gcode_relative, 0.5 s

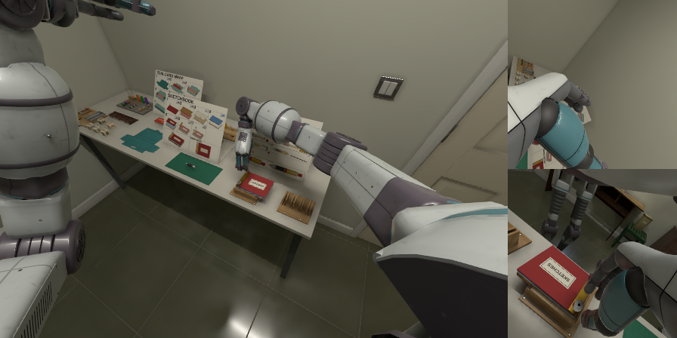R 715 -237 116, 0 0 -100, -76 65 0, 27, tips 21 34 154, 34 81 155, 9 82 155. L 717 19 692, 47 -83 -30, -86 -51 4, 119, tips 21 14 152, 30 -130 154, 6 -130 154. Base. Head -22 46. Camera 103 -30 749, 64 -26 -72, -38 -93 0

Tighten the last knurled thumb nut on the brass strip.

T1 G91 G1 X-7.8 Y-4.6 Z-29.1 A0.1 B0.0 C0.5 S23.9
T1 M100 (thumb) -0.7 -0.9 0.4
T1 M100 (index) 0.5 0.9 0.5
